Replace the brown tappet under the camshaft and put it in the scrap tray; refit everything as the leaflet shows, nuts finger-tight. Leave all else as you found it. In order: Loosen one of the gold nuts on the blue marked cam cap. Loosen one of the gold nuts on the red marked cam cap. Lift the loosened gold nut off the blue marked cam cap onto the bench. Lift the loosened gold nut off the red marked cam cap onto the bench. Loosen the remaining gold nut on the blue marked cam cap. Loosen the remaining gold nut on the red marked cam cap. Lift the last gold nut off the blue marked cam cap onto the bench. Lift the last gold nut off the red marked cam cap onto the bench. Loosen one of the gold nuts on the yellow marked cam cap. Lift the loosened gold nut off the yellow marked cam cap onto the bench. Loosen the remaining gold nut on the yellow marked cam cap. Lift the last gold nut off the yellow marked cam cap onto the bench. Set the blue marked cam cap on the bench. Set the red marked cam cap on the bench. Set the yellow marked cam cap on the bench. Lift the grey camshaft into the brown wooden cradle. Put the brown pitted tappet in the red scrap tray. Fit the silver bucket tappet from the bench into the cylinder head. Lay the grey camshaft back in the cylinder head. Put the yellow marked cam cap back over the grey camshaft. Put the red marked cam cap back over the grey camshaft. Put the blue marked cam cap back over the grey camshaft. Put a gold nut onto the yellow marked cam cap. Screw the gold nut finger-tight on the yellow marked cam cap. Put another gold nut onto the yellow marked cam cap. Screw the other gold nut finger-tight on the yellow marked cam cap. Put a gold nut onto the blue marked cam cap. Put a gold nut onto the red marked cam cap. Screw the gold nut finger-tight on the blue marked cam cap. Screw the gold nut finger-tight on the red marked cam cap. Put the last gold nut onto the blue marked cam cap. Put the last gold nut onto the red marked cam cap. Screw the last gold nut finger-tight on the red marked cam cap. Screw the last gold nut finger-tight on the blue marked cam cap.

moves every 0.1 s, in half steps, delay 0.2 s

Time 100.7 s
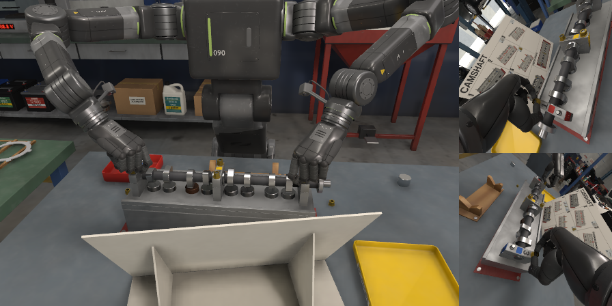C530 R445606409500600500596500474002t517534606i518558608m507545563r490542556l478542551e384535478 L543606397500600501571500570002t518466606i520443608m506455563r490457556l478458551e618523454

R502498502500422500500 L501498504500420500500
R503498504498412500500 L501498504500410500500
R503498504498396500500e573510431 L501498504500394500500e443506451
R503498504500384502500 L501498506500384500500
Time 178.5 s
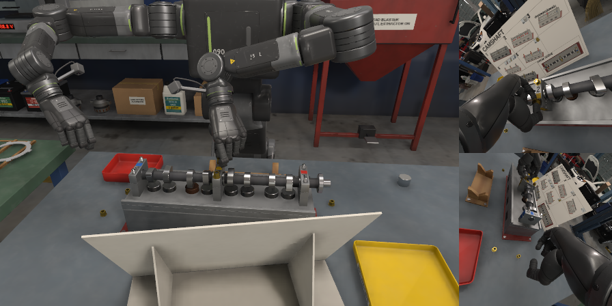C530 R408600431500600500580500440012t518528606i518566608m507544574r490540566l478539560e370538516 L496605417499600500475500597002t518466606i518442608m506455563r490457556l478458550e565535429

Re500504500 L501498504502378498500e415478514
L499496504500384498500e441516510
L500494502502420500500
L502498502502462500500
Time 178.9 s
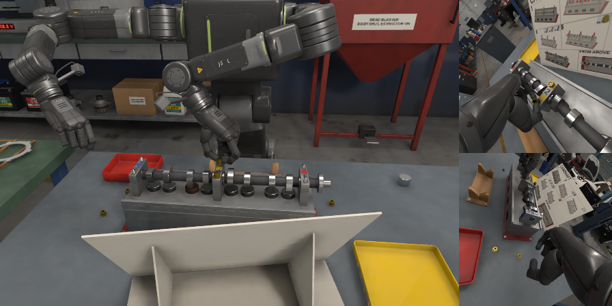C530 R408600431500600500580500440012t518528606i518566608m507544574r490540566l478539560e369539516 L496605418500600499407500537002t518466606i518442608m506455563r490457556l478458550e547534430

L502490502502490500500
L502484502
L502480502
L503480504
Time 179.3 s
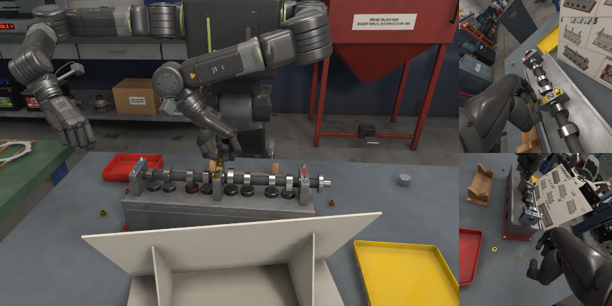C530 R408600431500600500580500440012t518528606i518566608m507544574r490540566l478539560e370538516 L496604418501600499401501512002t518466606i518442608m506455563r490457556l478458550e544537431

L503484504
hold
hold
hold
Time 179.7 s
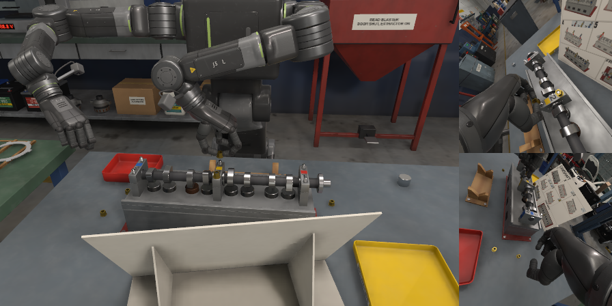C530 R408600431500600500580500440012t518528606i518566608m507544574r490540566l478539560e370538516 L496601418501600500401501512002t518466606i518442608m506455563r490457556l478458550e544535431

R502482502e500498500 L510490503500510500500e506482499
R504468501500502500500 L524482501500524500500e518456502
R516464498500512500500 L551482501500552502500e551426501
R529472494500522500500 L573486502500574502500e581428501
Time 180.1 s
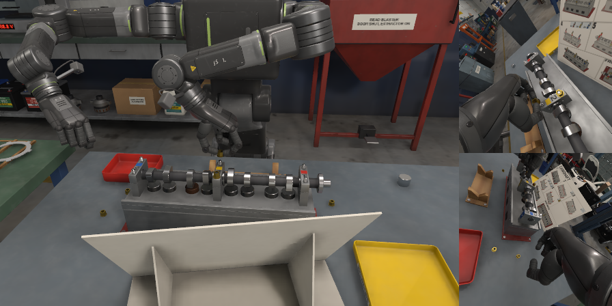C530 R408599430500600500580500440012t518528606i518566608m507544574r490540566l478539560e369538516 L496600418500600500401501516002t518466606i518442608m506455563r490457556l478458550e545534431

R549484487500540500500 L587488502500586500500t499491495i502511493e605440504
R564494483500554500500 L587490500502588500500e616456510
R572498480500562500500 L579492499502584500500e621472516
R572500480500562500500 L571492500500578500500e624490521
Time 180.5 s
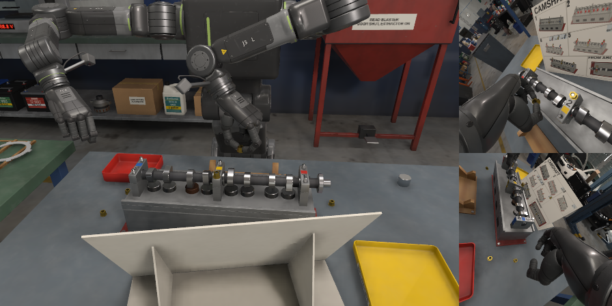C530 R415594429500600501567501425012t518528606i518566608m507544574r490540566l478539560e370536516 L510597418500600500421500561002t518466606i518442608m506455563r490457556l478458550e560521431

R570500480500562500500e510494442 L565492501500572500500
R570502480500564500500e518494425 L567492501500570500500
R574502478498568500500 L571492500500574500500
R577502475498570500500 L575492500500578500500
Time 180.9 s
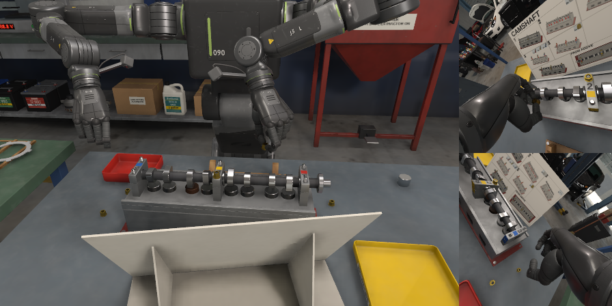C530 R429595425500600501530501405012t518528606i518566608m507544574r490540566l478539560e371534509 L524596418500600500463499593002t517466606i518442608m506455563r490457556l478458550e585517435

R589502474498578500500 L575496504500580500500
R601502470498588500500e598486335 L576502508500580500500e643548612
R607502467498594500500e630490329 L571520520500578500500e629572618
R609504467500596500500e652500344 L569542535500574500500e607584619
